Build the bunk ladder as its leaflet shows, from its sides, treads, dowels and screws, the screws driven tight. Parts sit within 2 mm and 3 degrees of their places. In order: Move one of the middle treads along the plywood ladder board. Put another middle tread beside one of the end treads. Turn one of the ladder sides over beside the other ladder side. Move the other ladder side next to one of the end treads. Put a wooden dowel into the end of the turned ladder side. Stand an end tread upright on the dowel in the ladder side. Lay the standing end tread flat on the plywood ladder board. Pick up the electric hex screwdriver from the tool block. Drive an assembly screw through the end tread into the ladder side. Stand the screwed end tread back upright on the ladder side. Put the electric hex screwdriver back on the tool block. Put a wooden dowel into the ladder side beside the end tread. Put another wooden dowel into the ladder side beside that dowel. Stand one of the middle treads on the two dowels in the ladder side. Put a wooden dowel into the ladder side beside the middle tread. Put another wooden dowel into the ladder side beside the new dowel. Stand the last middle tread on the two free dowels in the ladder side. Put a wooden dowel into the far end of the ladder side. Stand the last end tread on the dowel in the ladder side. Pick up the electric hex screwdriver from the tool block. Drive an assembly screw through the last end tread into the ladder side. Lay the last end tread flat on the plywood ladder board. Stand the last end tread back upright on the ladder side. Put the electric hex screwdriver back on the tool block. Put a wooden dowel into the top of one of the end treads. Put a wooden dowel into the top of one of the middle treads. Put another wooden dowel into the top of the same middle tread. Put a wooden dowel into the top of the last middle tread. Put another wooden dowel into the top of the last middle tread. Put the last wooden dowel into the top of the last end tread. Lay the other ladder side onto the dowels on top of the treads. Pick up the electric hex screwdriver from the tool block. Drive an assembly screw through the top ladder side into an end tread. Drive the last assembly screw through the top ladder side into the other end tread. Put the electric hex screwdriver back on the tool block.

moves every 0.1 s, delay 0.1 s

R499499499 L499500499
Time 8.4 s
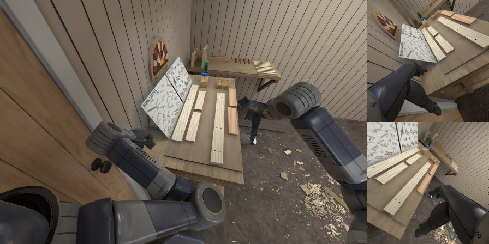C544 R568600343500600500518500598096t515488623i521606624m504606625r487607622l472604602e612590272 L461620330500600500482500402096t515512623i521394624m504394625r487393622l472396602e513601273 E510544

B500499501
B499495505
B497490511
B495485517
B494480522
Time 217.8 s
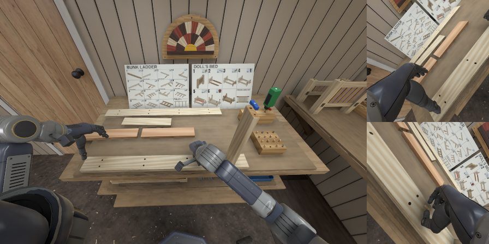C544 R517645334514599509469496595009t517530606i518565608m506543574r490540566l478539560e579627266 L413613330500600500468500405096t515509624i521397625m504398626r488397621l472398603e395613249 E510544

hold
hold
hold
Rt500504500i500495500
hold
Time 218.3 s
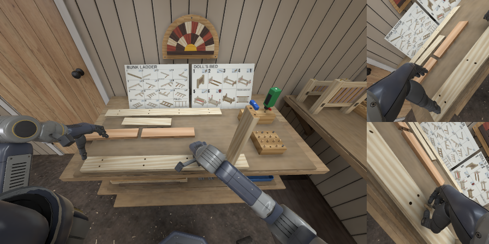C544 R517646334514599509469496595009t517530606i518564607m506543574r490540566l478539560e579627266 L413613330500600500468500405096t515509624i521397625m504398626r488397621l472398603e394613249 E510544

R500501499
Rt500502500i500495500
hold
R501500499t500502501i500496501
Rt500502501i500496501
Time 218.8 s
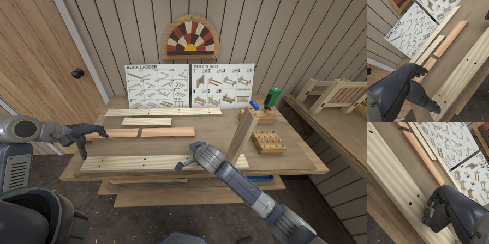C544 R517646335514599509469496595001t517534606i518557607m506543574r490540566l478539560e579627266 L413613330500600500468500405096t515509624i521397625m504398626r488397621l472398603e394613249 E510544

R501501499t500503500i500496500
Rt500503500i500495500
Rt500499500i500499500
R501501498t501501499i501498499m500500499r500501498l501500499
Rt501502498i501497498m500500497r500500497l501500497
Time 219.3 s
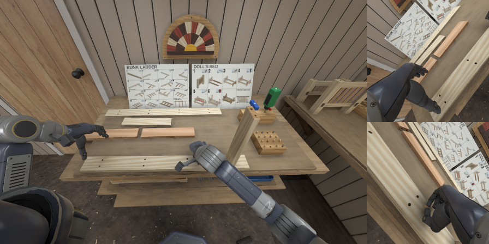C544 R517645335514599509469496595000t517536606i519555608m506543574r490540566l479539559e579627266 L413613330500600500468500405096t515509624i521397625m504398626r488397621l472398603e394613249 E510544

Rt501504498
Rm500500497r500500497
Ri500497499m500500497r500500497l500500497
Rm500500497
Rm500500497r500500497
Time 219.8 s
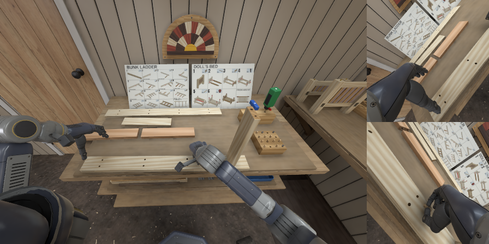C544 R517646334514599509469496595000t518536606i519554607m506543569r490540561l479539555e579627266 L413613330500600500468500405096t515509624i521397625m504398626r488397621l472398603e394613249 E510544

Rm500500497l500501498
hold
Rm500501498r500501498
hold
R501499499m500501498l500501499
R501496499r499502499
R501492499
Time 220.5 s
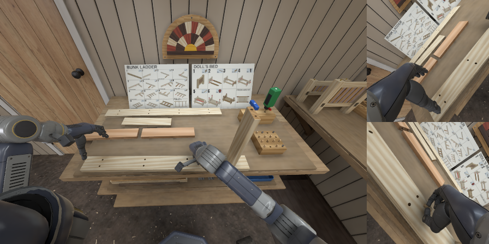C544 R517645334514599509469496595000t518536606i519554608m506545564r490541558l478541552e579627266 L413613330500600500468500405096t515509624i521397625m504398626r488397621l472398603e394613249 E510544

R501490499t500502499m500500501r500501500
R501490499i501498499m500499502r500500502l501500501
R500491499m500499503l501499502
R500490499i500498499r500499502
R501490499t500501500
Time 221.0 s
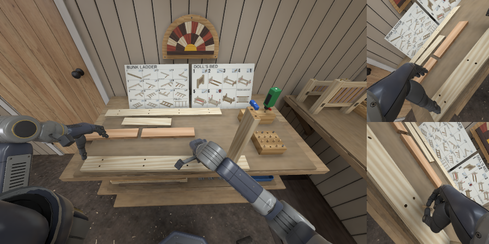C544 R517639334514599509469496595000t518536606i519554608m506544567r490541560l479540554e579625269 L413613330500600500468500405096t515509624i521397625m504398626r488397621l472398603e394613249 E510544

R501490499
R501491499
R501491499
hold
R500498499
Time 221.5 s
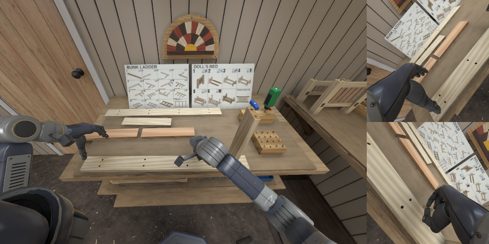C544 R517636334514599509469496595000t518536606i519554608m506544567r490541560l479540554e579624271 L413613330500600500468500405096t515509624i521397625m504398626r488397621l472398603e394613249 E510544

hold
hold
R502500498
R503499495500499503500
R504497491500498506500
R506494484500497510500
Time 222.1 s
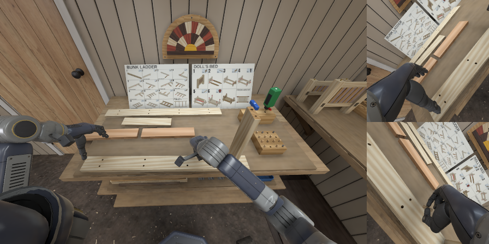C544 R518635333509599509468495594000t518536606i519554608m506544567r490541560l479540554e580625268 L413613330500600500468500405096t515509624i521397625m504398626r488397621l472398603e395613249 E510544

R508492478500496514500
R510489473500495517500e504518456
R510486471500495518500e498517453
R511483470500495518500e490516454
R511480470500495517500
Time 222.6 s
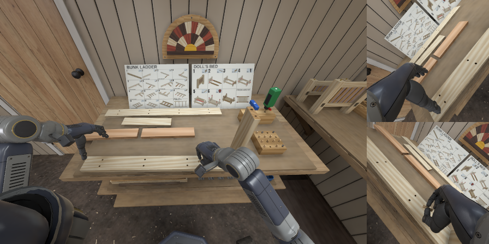C544 R521630321482598509463485592000t518536606i519554608m506544567r490541560l479540554e579635245 L412613330500600500468500405096t515509624i521397625m504398626r488397621l472398603e394613249 E510544

R512476470500496517500t500503499i501497499m500500501
R514473469500496518500
R516469469499496518500i501496498m500501499r500501499
R517466470498496517500t500504498l500501499
R518464471498496517500m500501498r500501498
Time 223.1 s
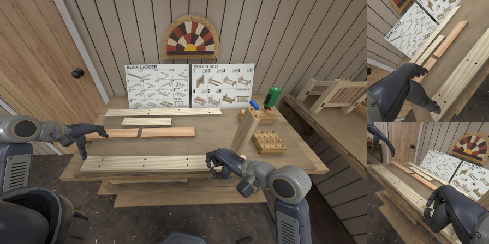C544 R527614305450586507464472589000t518536606i519554608m506544567r490542559l479540554e569639231 L413613330500600500468500405096t515509624i521397625m504398626r488397621l472398603e394613249 E510544

R520462472497497517500m500500498l500501499
R521459475496498517500l500500499
R522457478496498517500e535490504
R523455482496499517500e538487503
R524454485495501516500e538485504
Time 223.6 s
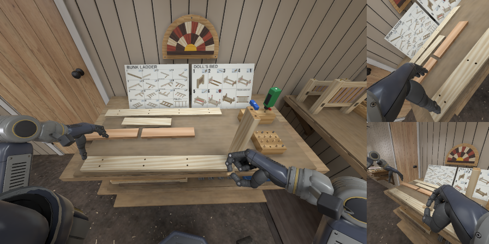C544 R536592292426567502470465589000t518536606i519554608m506544565r490542558l478541553e582635232 L412613330500600500468500405096t515509624i521397625m504398626r488397621l472398603e394613249 E510544

R524454489495502516500e537483505
R523453493495502516500
R524453498495504516500
R524454503494505516500
R524456508494507516500
